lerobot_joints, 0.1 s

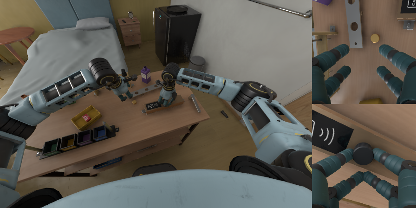R joints 68 35 -78 95 -108 91 -68, 480 -126 54, 0 0 -100, 59 -81 0, 21, tips 19 -20 130, 19 18 131, -19 5 126, -19 -6 127. L joints 69 40 -70 112 -123 85 -102, 517 93 150, 42 -13 -90, -90 -21 -38, 41, tips 19 28 131, 19 -28 131, -19 -28 131, -19 28 131. Torso joints 679. Base. Camera 126 -11 568, 57 -8 -82, -14 -99 0
{"right_j1.pos": 67.9, "right_j2.pos": 34.8, "right_j3.pos": -78.2, "right_j4.pos": 95.1, "right_j5.pos": -108.2, "right_j6.pos": 90.6, "right_j7.pos": -67.7, "right_grip.pos": 19, "right_thumb_x.pos": 18.8, "right_thumb_y.pos": -19.6, "right_thumb_z.pos": 130.2, "right_index_x.pos": 18.6, "right_index_y.pos": 17.7, "right_index_z.pos": 131.1, "right_middle_x.pos": -18.6, "right_middle_y.pos": 4.6, "right_middle_z.pos": 126.4, "right_ring_x.pos": -18.6, "right_ring_y.pos": -6.2, "right_ring_z.pos": 126.5, "left_j1.pos": 68.7, "left_j2.pos": 39.6, "left_j3.pos": -69.7, "left_j4.pos": 112.2, "left_j5.pos": -122.8, "left_j6.pos": 84.8, "left_j7.pos": -102.3, "left_grip.pos": 36, "left_thumb_x.pos": 18.6, "left_thumb_y.pos": 28.5, "left_thumb_z.pos": 131.2, "left_index_x.pos": 18.6, "left_index_y.pos": -28.4, "left_index_z.pos": 131.0, "left_middle_x.pos": -18.6, "left_middle_y.pos": -28.4, "left_middle_z.pos": 130.8, "left_ring_x.pos": -18.6, "left_ring_y.pos": 28.2, "left_ring_z.pos": 130.9, "t1.pos": 679.4, "forward.pos": 0.0, "left.pos": 0.0, "turn_left.pos": 0.0}

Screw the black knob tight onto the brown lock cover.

{"right_j1.pos": 65.3, "right_j2.pos": 32.5, "right_j3.pos": -75.0, "right_j4.pos": 94.8, "right_j5.pos": -110.5, "right_j6.pos": 92.9, "right_j7.pos": -25.5, "right_grip.pos": 6, "right_thumb_x.pos": 18.9, "right_thumb_y.pos": -1.0, "right_thumb_z.pos": 123.3, "right_index_x.pos": 18.6, "right_index_y.pos": -11.8, "right_index_z.pos": 115.4, "right_middle_x.pos": -18.6, "right_middle_y.pos": -10.0, "right_middle_z.pos": 118.3, "right_ring_x.pos": -18.6, "right_ring_y.pos": 8.7, "right_ring_z.pos": 118.6, "left_j1.pos": 68.7, "left_j2.pos": 39.6, "left_j3.pos": -69.7, "left_j4.pos": 112.1, "left_j5.pos": -122.8, "left_j6.pos": 84.8, "left_j7.pos": -102.4, "left_grip.pos": 37, "left_thumb_x.pos": 18.6, "left_thumb_y.pos": 28.4, "left_thumb_z.pos": 130.4, "left_index_x.pos": 18.6, "left_index_y.pos": -28.2, "left_index_z.pos": 130.8, "left_middle_x.pos": -18.6, "left_middle_y.pos": -28.1, "left_middle_z.pos": 130.8, "left_ring_x.pos": -18.6, "left_ring_y.pos": 28.2, "left_ring_z.pos": 130.8, "t1.pos": 679.4, "forward.pos": 0.1, "left.pos": -0.1, "turn_left.pos": 0.0}
